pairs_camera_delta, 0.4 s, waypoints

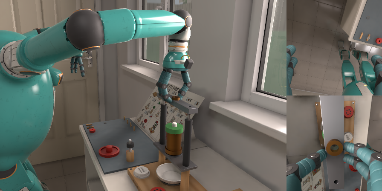R 99 6 763, -5 97 23, -91 5 -40, 26, tips 0 -20 145, 12 22 146, -12 22 146. L -376 -134 1357, 0 96 26, 57 22 -79, 126, tips 0 75 145, 12 -74 147, -12 -74 147. Base. Camera 521, 1 -96 -27

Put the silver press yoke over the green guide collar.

R: position x=+2 y=+9 z=+4 rotation rx=-1.2 ry=-0.6 rz=+2.1 grip=-15 thumb thumb_x=+0 thumb_y=+28 thumb_z=-14 index index_x=+0 index_y=-23 index_z=-9 middle middle_x=+0 middle_y=-23 middle_z=-9 | L: position x=+0 y=+0 z=+0 | base forward=+0 left=+0 turn_left=+0.0
